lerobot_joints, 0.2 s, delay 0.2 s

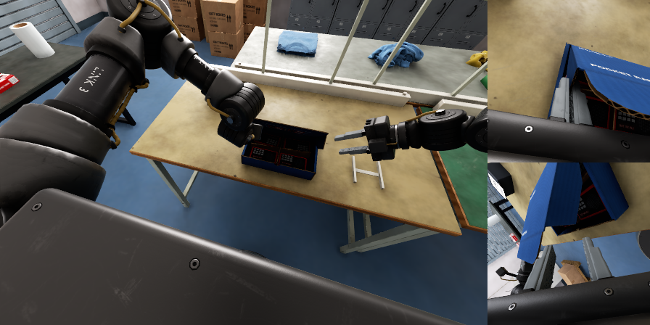R joints 95 52 -106 107 -32 18 -4, 542 -170 200, 13 74 -65, -33 -59 -74, 38. L joints 102 13 -120 119 -74 -46 22, 568 134 147, 70 1 -71, 4 -100 3, 2. Torso joints 720. Base. Head 17 56. Camera 118 20 624, 54 16 -83, 29 -96 0
{"right_j1.pos": 95.0, "right_j2.pos": 51.8, "right_j3.pos": -105.7, "right_j4.pos": 107.2, "right_j5.pos": -31.5, "right_j6.pos": 18.2, "right_j7.pos": -4.2, "right_grip.pos": 35, "left_j1.pos": 101.7, "left_j2.pos": 12.7, "left_j3.pos": -120.0, "left_j4.pos": 118.9, "left_j5.pos": -74.0, "left_j6.pos": -45.7, "left_j7.pos": 21.6, "left_grip.pos": 2, "t1.pos": 720.0, "forward.pos": 0.0, "left.pos": 0.0, "turn_left.pos": 0.0, "pan.pos": 16.7, "tilt.pos": 56.0}

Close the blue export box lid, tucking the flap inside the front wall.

{"right_j1.pos": 77.0, "right_j2.pos": 52.4, "right_j3.pos": -94.7, "right_j4.pos": 92.4, "right_j5.pos": -15.2, "right_j6.pos": 46.6, "right_j7.pos": 10.7, "right_grip.pos": 38, "left_j1.pos": 101.5, "left_j2.pos": 12.8, "left_j3.pos": -119.8, "left_j4.pos": 118.5, "left_j5.pos": -73.6, "left_j6.pos": -45.1, "left_j7.pos": 20.6, "left_grip.pos": 0, "t1.pos": 719.7, "forward.pos": 0.1, "left.pos": 0.0, "turn_left.pos": 0.0, "pan.pos": 16.6, "tilt.pos": 56.0}
